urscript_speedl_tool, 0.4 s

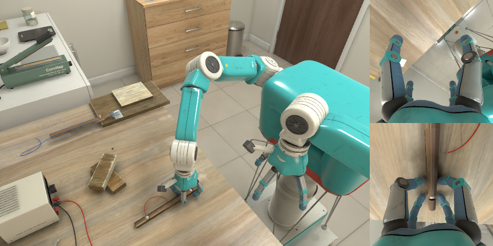R -3 784 512, 3 100 2, 16 -3 99, 41, tips 0 -27 123, 27 0 123, 0 27 123, -27 0 123. L 223 543 382, 0 100 -1, -51 1 86, 126, tips 0 73 123, 73 0 123, 0 -73 123, -73 0 123. Camera 797, -1 67 74, 100 1 0

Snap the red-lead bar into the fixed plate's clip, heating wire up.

speedl(in_tool([0.002, 0.002, -0.003, 0.00, 0.00, 0.00]), a=5) # right
rq_move(196) # right
set_thumb([0.000, 0.015, 0.000]) # right
set_index([-0.012, 0.000, 0.000]) # right
set_middle([0.000, -0.014, 0.000]) # right
set_ring([0.011, 0.000, 0.000]) # right
speedl(in_tool([0.000, 0.000, 0.000, 0.00, 0.00, 0.00]), a=5) # left
rq_move(0) # left
set_thumb([0.000, 0.000, 0.000]) # left
set_index([0.000, 0.000, 0.000]) # left
set_middle([0.000, 0.000, 0.000]) # left
set_ring([0.000, 0.000, 0.000]) # left
